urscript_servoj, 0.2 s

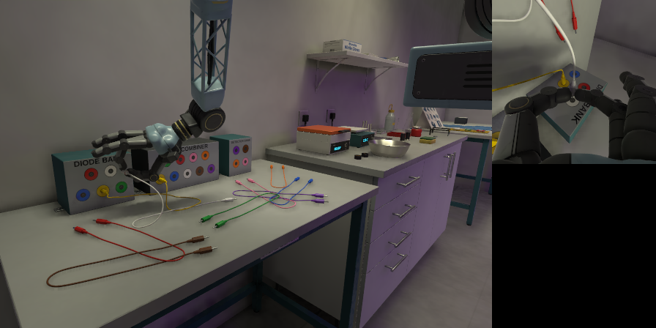R joints -36 69 -32 99 -48 -64 21, 826 318 116, 47 69 -55, 6 60 80, 4, tips 0 -16 159, 30 91 178, 0 11 161, -30 91 178. Torso joints 709. Camera 68 702 330, 62 -74 -24, -76 -65 2
servoj([-0.6225, 1.1997, -0.5604, 1.7321, -0.8362, -1.1242, 0.3597])
rq_move(248)
set_thumb([0.000, -0.016, 0.159])
set_index([0.030, 0.091, 0.178])
set_middle([0.000, 0.011, 0.161])
set_ring([-0.030, 0.091, 0.178])
set_torso([0.709])

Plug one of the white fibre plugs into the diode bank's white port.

rq_move(255)
set_thumb([0.000, -0.004, 0.151])
set_index([0.030, 0.094, 0.177])
set_middle([0.000, -0.007, 0.150])
set_ring([-0.030, 0.093, 0.177])
